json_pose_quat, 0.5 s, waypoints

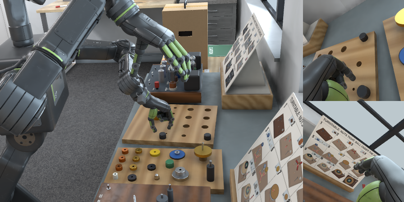R 422 -338 453, 0 0 -100, 97 -26 0, 96, tips 15 -12 123, 21 106 124, 4 106 125, -13 107 122, -28 104 102. L 432 100 64, 1 -1 -100, -97 -24 -1, 24, tips 15 -20 124, 15 -75 125, 6 -43 74, -10 -41 66, -21 -39 59. Base. Camera 399 -1087 735, 0 91 -42, 100 -3 -7
{"right": {"position": [0.422, -0.338, 0.453], "rotation": [0.001, -0.793, -0.609, 0.001], "gripper": 0.096, "thumb": [0.015, -0.012, 0.123], "index": [0.021, 0.106, 0.124], "middle": [0.004, 0.106, 0.125], "ring": [-0.013, 0.107, 0.122], "little": [-0.028, 0.104, 0.102]}, "left": {"position": [0.432, 0.100, 0.064], "rotation": [0.002, 0.786, -0.618, 0.007], "gripper": 0.024, "thumb": [0.015, -0.020, 0.124], "index": [0.015, -0.075, 0.125], "middle": [0.006, -0.043, 0.074], "ring": [-0.010, -0.041, 0.066], "little": [-0.021, -0.039, 0.059]}, "base": [0.000, 0.000, 0.000]}

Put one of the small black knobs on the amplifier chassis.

{"right": {"position": [0.422, -0.339, 0.452], "rotation": [0.000, -0.793, -0.609, 0.001]}, "left": {"position": [0.433, 0.101, 0.041], "gripper": 0.025, "thumb": [0.015, -0.019, 0.124], "ring": [-0.010, -0.041, 0.065]}}
